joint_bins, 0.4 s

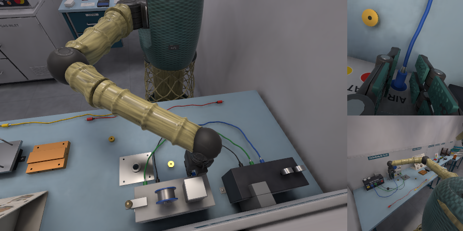R joints 98 21 79 81 -82 -83 54, 841 16 72, 0 0 -100, -9 100 0, 28. Torso joints 608. Base. Camera 1010 -97 692, -56 8 -82, 10 99 3

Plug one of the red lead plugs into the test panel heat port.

140 140 134 168 120 132 147 111 127 128 128 128
